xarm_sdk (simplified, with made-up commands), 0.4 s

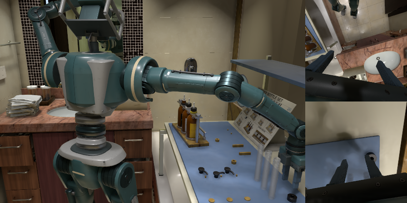R 154 -772 911, 0 0 -100, -81 -58 0, 45. L 347 231 1414, 0 0 -100, 0 100 0, 110. Base. Camera -816 -667 1462, 87 41 -28, 43 -90 0
right.set_servo_cartesian([153.9, -772.0, 911.3, -180.0, 0.0, -54.4])
right.set_gripper_position(346)
left.set_servo_cartesian([346.5, 230.9, 1414.2, -180.0, 0.0, -179.9])
left.set_gripper_position(850)
base.move(0.0, 0.0, 0.0)

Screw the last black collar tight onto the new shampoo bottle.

right.set_servo_cartesian([111.0, -782.3, 908.0, -180.2, 0.1, -54.8])
left.set_servo_cartesian([346.4, 230.8, 1414.2, -180.0, 0.0, -179.9])
